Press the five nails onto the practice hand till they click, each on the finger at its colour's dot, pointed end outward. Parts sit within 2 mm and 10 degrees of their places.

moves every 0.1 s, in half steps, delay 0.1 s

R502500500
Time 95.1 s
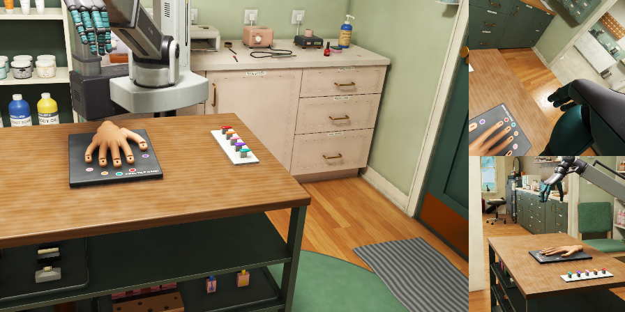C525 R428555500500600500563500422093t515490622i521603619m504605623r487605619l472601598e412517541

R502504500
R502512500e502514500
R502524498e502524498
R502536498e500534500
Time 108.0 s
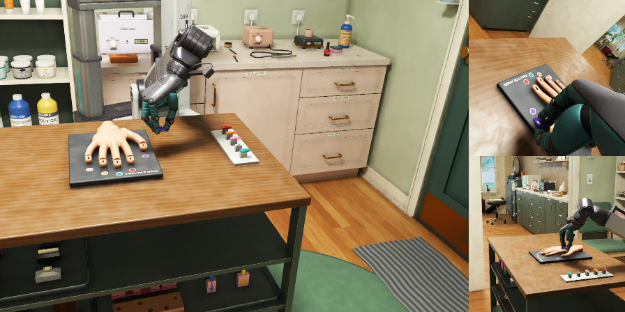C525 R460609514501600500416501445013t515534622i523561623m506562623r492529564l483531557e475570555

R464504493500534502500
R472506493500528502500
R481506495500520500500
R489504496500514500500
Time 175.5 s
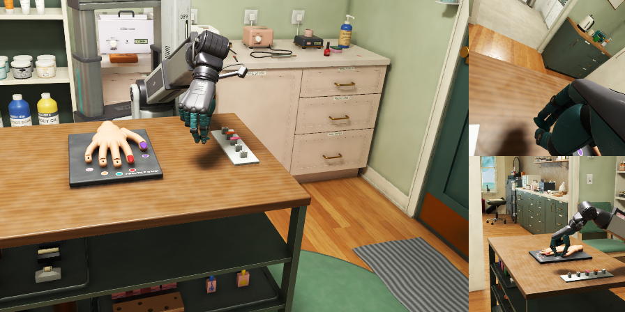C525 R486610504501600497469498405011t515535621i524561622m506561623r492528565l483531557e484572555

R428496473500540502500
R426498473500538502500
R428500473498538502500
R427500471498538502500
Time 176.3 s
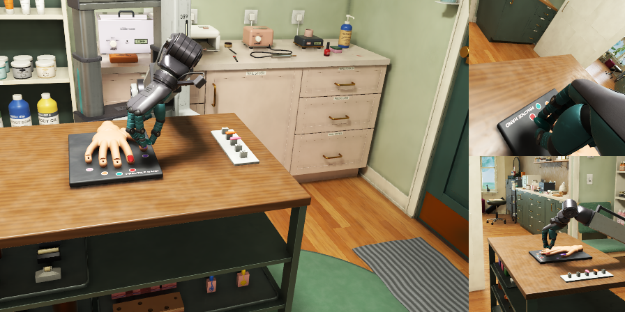C525 R453609493497600496422495438011t515535621i524561622m506561623r492528565l483531557e470571539

R445506478500538502500
R456506482500534502500
R465504486498528502500
R476504492498520502500
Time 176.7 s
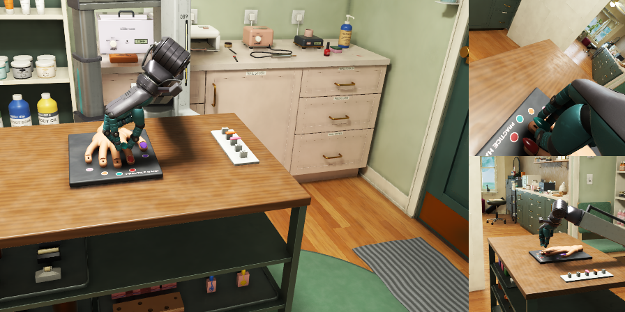C525 R442610489495600497408494461011t515535621i524561622m506561623r492528565l483531557e465571528

R487504494500514500500
R495504495
R500502498
R500500500500500502500
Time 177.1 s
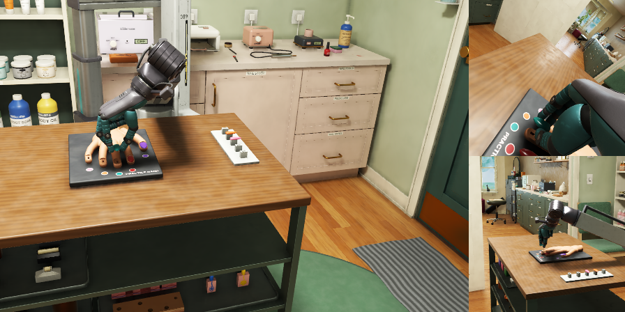C525 R439611488495600497405494469011t515535621i524561622m506561623r492528565l483531557e463572525

hold
R502500500
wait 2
Rt501506498r500501498l501500500
R502500500
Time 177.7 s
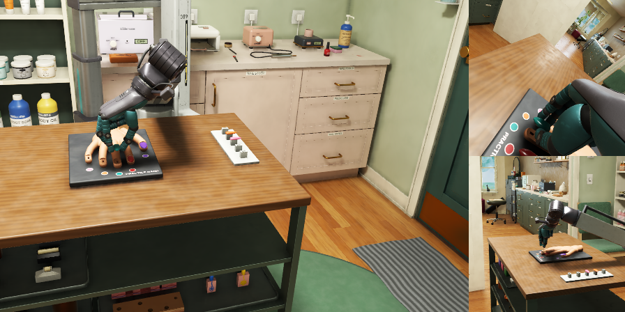C525 R439611488494600497405494469011t515535622i524561622m506561623r492528565l483531557e464572525

hold
hold
hold
R500510502
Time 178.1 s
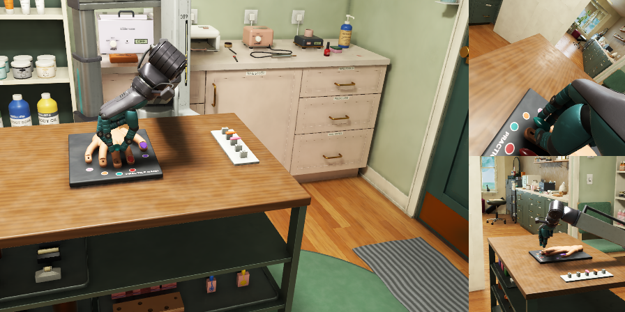C525 R439611488494600497405494469011t516535622i524561622m506560623r492529564l483531556e464572525

R500520502500498500500
R502526500
R502526500
R502522500
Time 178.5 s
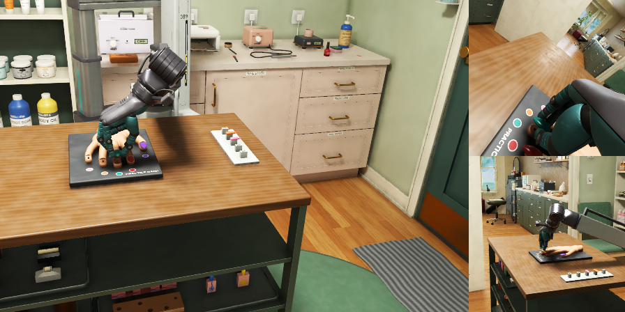C525 R439615488494600497405494468011t516535622i524561622m506560623r492529564l483531556e464575525

R500516500
R500512500
R500510500
R502510498
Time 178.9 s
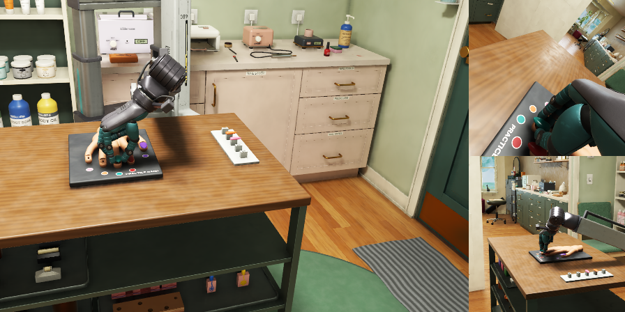C525 R439619488494600497406494468011t516535622i524561622m506560623r492529564l483531556e464579526

R502508498
R502506500
R502506500
hold
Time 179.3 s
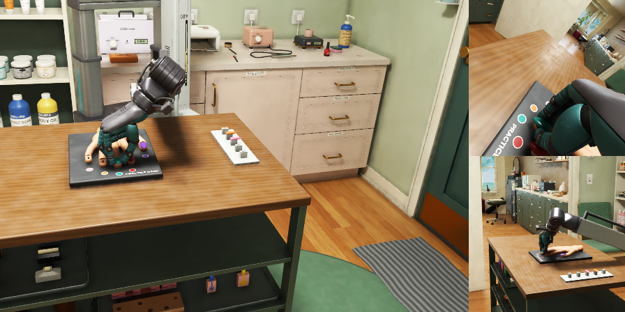C525 R439619488494600496405493468011t516534622i524561622m506560622r492529564l483531556e464580526

hold
R502498500500498498500
R502490500499496494500
R500492500497496493500
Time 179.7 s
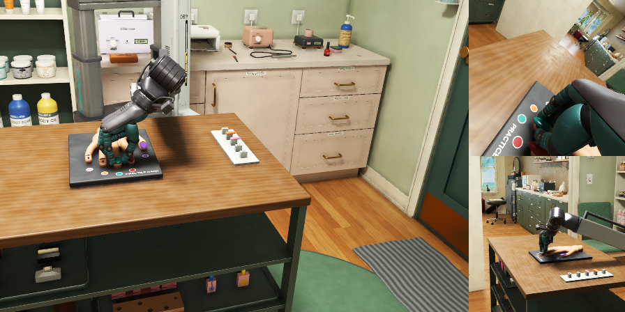C525 R439619488495600496406494467011t516534622i524561622m506560622r492529564l483531556e463580526

R498496498496496491500
R498500498
hold
R500504500
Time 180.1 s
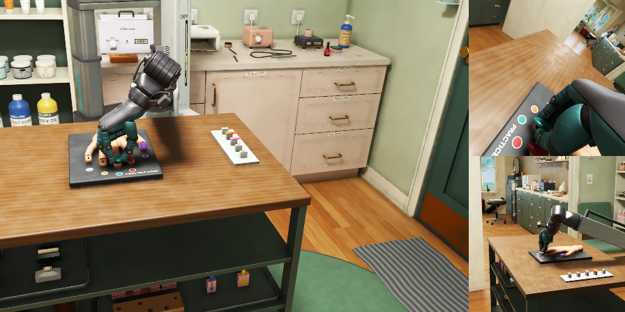C525 R439618488500600494406498465011t516534622i524561622m506560622r492529564l483531556e461578527

R500508500
R500510500
R500510498
hold
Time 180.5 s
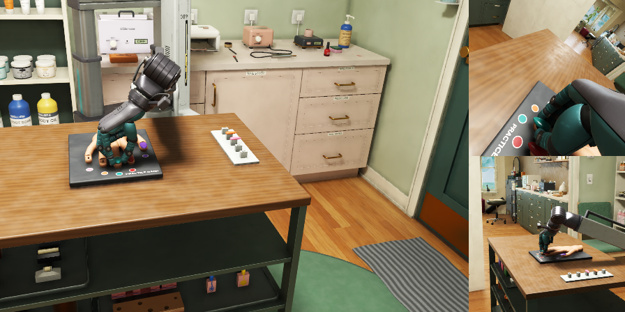C525 R439619488500600494406498465011t516534622i524561622m506560622r492529564l483531556e460579527

hold
hold
R504504499
R504504497
R504506497
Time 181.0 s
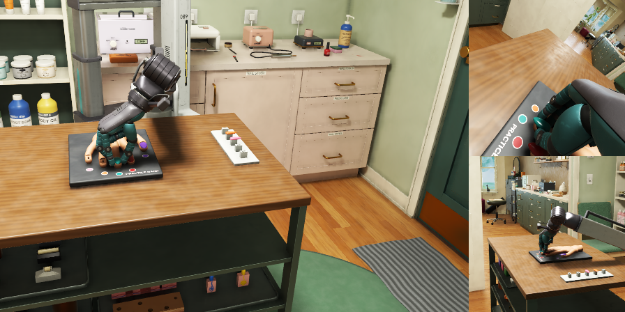C525 R439620488500600494406498465011t516534622i524561622m506560622r492529564l483531556e460579527

hold
Rt499507498
hold
hold
Rt500503499i500498499m500498499r500500499
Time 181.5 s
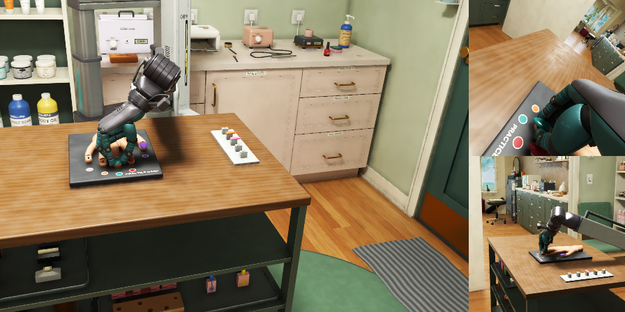C525 R439620488500600494406498465011t515534622i524561622m506560622r492529564l483531556e460579527

R502506500t501500500i501500500m500499500r500500501
Rt500499500i500501500m500501500r499500500
R502502500t500499500r500500499
R502490500501500504500t500499500i499501500m500501500r500500499
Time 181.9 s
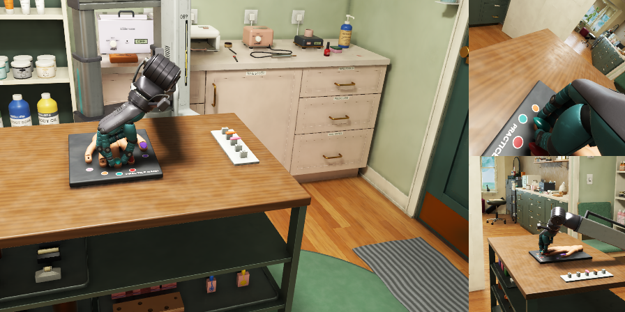C525 R439620488500600494406498465013t516533622i524562622m506561623r492529565l483531556e460579527

R502478498500502508500t500499500i500501500
R495472497500504512500t500499500
R487476498501504516500t500499500i500499500m500501500r500500501l500500501
R485488497501504516500t500498500i500500501m500502500r500500503l500500502
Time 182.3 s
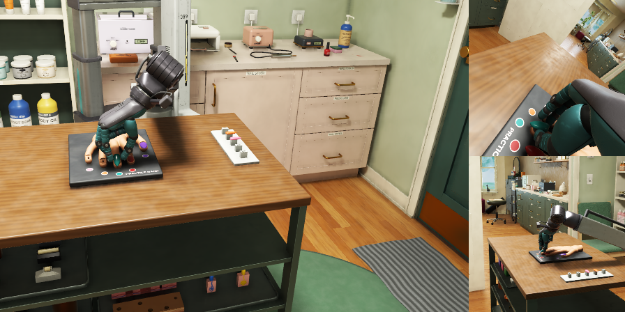C525 R438616488495600494406493466016t515532622i524563622m506562623r492529565l483531556e462577526

R485498497500504512500i500501500r499502509l499500508
R491502498500502508500l500499508
Ri500501500m500501500r499501506l499501509
Rr500501503l500500505
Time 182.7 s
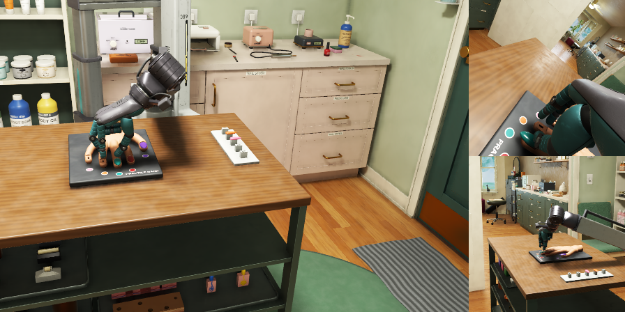C525 R435615487486599495406485469019t515531622i524564623m506564623r492530573l483530563e463578525

Rr500501503
Ri500501500l500501502
R500506498r500500502l500501502
R500512498
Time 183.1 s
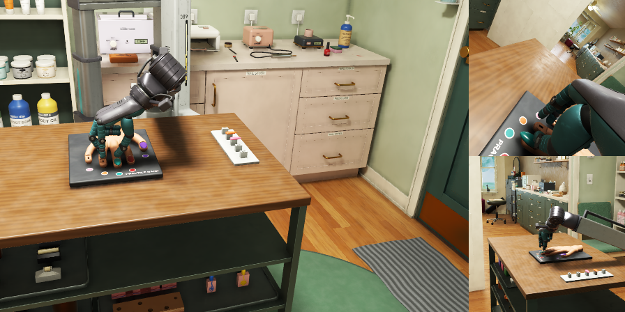C525 R435615487485599495406484469019t515531622i524565623m506565623r492531577l482531569e463579525

R500514500l500501502
R502514500
R500518498t499498501
R500520498
